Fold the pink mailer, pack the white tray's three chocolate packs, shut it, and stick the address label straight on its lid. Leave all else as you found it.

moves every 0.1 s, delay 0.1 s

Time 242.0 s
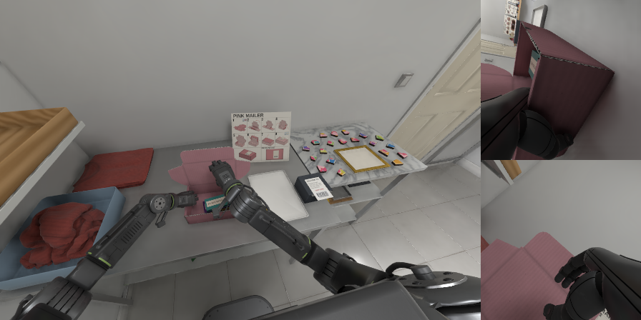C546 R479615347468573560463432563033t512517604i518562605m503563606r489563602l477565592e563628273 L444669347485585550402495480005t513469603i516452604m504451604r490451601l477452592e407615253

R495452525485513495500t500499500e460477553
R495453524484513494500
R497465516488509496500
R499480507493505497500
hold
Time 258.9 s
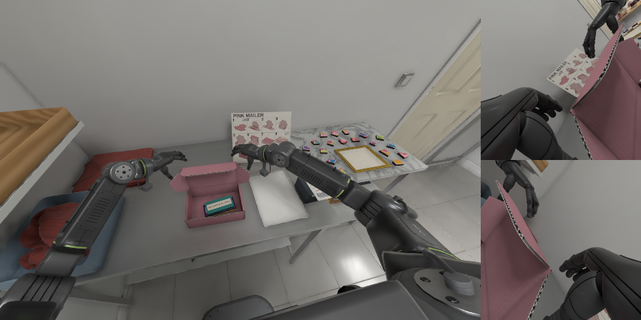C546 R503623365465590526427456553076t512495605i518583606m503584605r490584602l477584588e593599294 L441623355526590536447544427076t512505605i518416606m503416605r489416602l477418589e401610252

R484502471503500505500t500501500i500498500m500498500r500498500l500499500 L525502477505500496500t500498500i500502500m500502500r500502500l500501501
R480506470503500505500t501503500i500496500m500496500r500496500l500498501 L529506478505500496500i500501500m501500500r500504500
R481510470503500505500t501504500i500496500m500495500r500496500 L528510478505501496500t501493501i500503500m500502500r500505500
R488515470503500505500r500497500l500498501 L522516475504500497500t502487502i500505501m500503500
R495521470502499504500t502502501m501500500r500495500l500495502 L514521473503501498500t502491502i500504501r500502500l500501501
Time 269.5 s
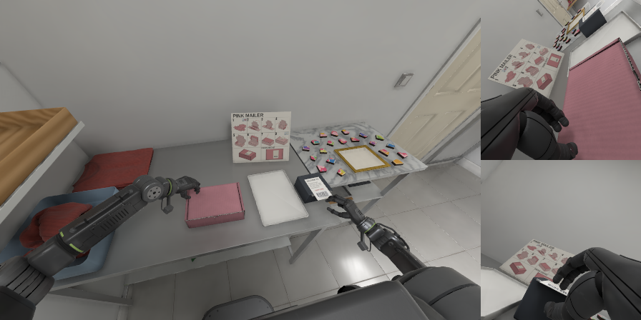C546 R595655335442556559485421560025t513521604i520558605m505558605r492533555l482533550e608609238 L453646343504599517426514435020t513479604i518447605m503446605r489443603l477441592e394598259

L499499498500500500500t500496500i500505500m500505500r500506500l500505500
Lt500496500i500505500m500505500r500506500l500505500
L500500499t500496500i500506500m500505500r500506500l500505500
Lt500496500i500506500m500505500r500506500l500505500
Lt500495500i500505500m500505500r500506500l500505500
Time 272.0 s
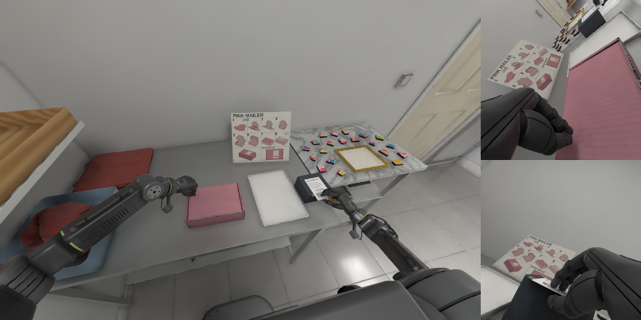C546 R593656344443556560486422560009t513531605i520549605m505556606r492533555l482533550e607611245 L453646343504599517426514435000t512467604i518460605m503459604r489458602l477456592e394598259

Rt500504500i500501500
Rt500504500i500501500 Lt501496498
Rt500501499i499498499m500498499
Rt500505498i499495499m500496499l500500499
Rt501508496i499493498m500494498r500500498l500500498
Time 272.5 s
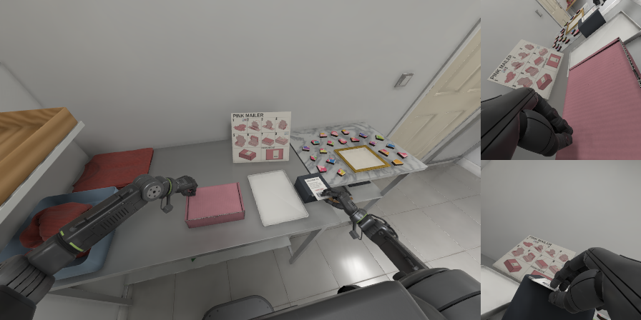C546 R593656344443556560486422560005t513534604i520549605m505555605r492533555l482533550e607611245 L453646343504599517426514435000t512467604i518460605m503459604r489458602l477456592e394598259

Rt501509496l501500498
Rt501509497i499493498r500500497l501500498e507492504
Rt500506498m499495498l501501498e514484509
R499500499500500500500r500500498e518478513
Rr500500498l500500498e519476516
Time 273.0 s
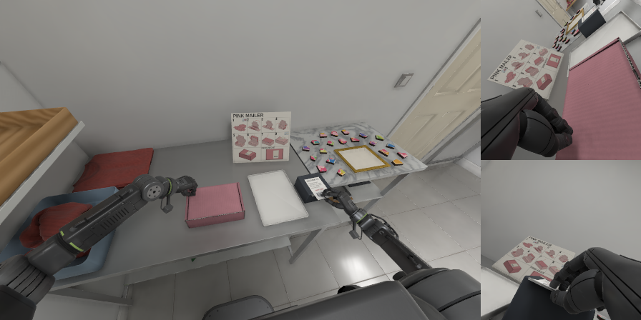C546 R593655344442556560486421560001t513537603i520548606m505554605r492533552l482534547e610607248 L453646343504599517426514435000t512467604i518460605m503459604r489458602l477456592e394598259

Rr500500498l500500498e517476518
Re515476520 Lt500496499
Rr500500498l500500498e513476521
Re511478522
Re509479522
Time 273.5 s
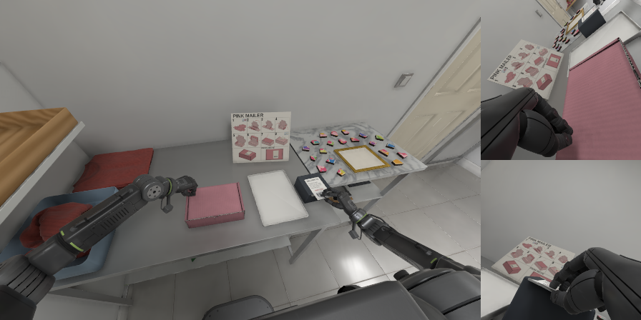C546 R593655344442555560486421560001t512537603i520547605m505553605r492533549l482534544e616598255 L453646343504599517426514435000t511467604i518460605m503459604r489458602l477456592e394598259

R500499499e507480520
R500493501t502507498r500501499l500501499e507482515
R499487503e508481508
R498482504
R497479505t500507497i498493497r500501499
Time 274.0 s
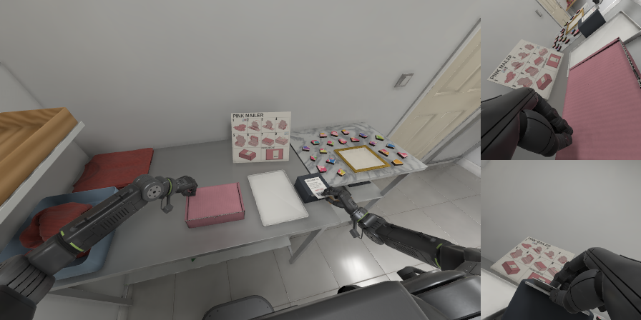C546 R593652345443556560486421560000t514538603i520547605m505550603r492534548l482535543e619590260 L453646343504599517426514435000t511467604i518460605m503459604r489458602l477456592e394598259

R498477506m500499500
R498474506
R498472505501500501500t500506498i499492497r499501500
R497471504502501502500
R494469500503502504500t500503500i499496499r500501500
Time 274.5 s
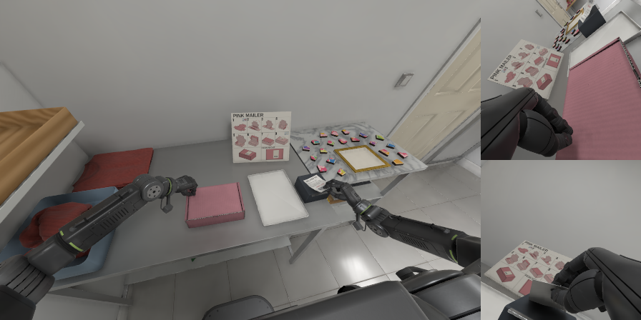C546 R592642348443555560487421560000t513538603i520545605m505550604r491535547l482535543e623581261 L453646343504599517426514435000t511467604i518460605m503459604r489458602l477456592e394598259

R487470496505504505500t501502499i499497499
R474474493506505507500
R459481492507505508500
R444488492508506509500
R435492493508506510500t501504499
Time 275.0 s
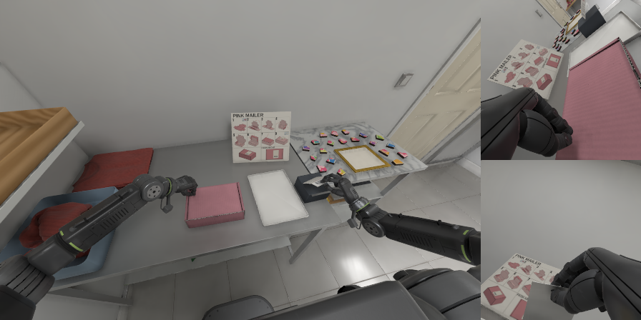C546 R581633346442545568498416554000t513537603i519545605m505550604r492536547l482535543e624578260 L453646343504599517426514435000t511467604i518460605m503459604r489458602l477456592e394598259

R431494493508506510500t501506498i499496499m500498499
R429495493508505510500t501507498m500497499 Lt501496499
R428495493508505509500
R428496493508505509500i499495498e465558492
R428496493507505509500i499494498m500496499e460557495
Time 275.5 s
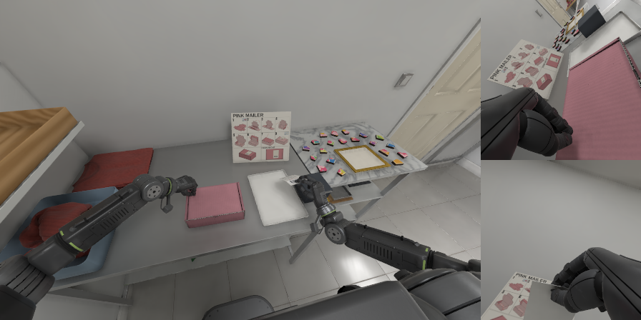C546 R553631344444530577514411544000t512537603i519545605m505550604r492536547l482535543e615599254 L453646343504599517426514435000t512467604i518460605m503459604r489458602l477456592e394598259

R428497493506505508500e455554497
R428499492505503506500m500496498
R428501492503502504500t502508497
R428504491
R428505491
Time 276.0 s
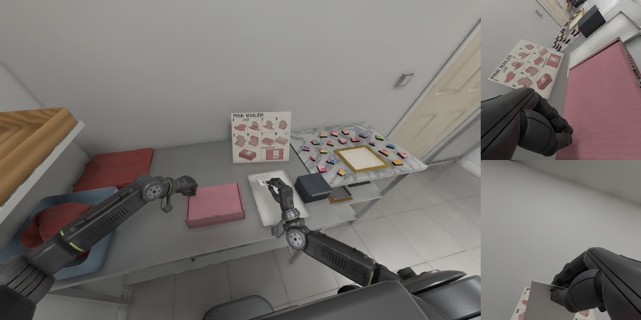C546 R524631342446520582524410537000t512537604i519545605m505549604r492536547l482535543e597619253 L453646343504599517426514435000t512467604i518459605m503459604r489458602l477456592e394598259

R428505490
R428506490e446526505
R428506490
R429506490
R429506490
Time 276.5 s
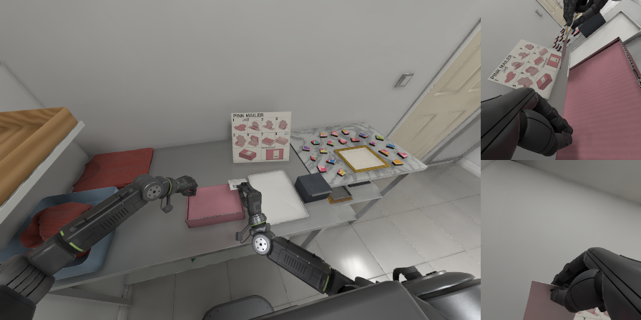C546 R496633339446520582524410537000t512537604i519545605m505549604r492536547l482535543e574630254 L453646343504599517426514435000t512467604i518459605m503459604r489458602l477456592e394598259

R436504491e448509510
R455503493e465504510
hold
hold
hold
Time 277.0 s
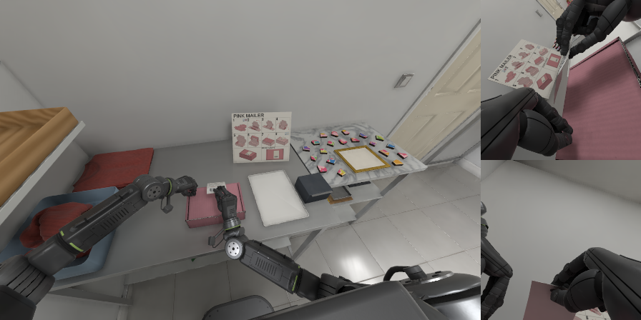C546 R479635337446520582524410537000t513537604i519545605m505549604r492536547l482535543e561633257 L453646343504599517426514435000t512467604i518459605m503459604r489458602l477456592e395598259

hold
Lt501496499
hold
R501502499501500499500
R501509498501500496500
R501516496500501494500m500496498 Li500501499
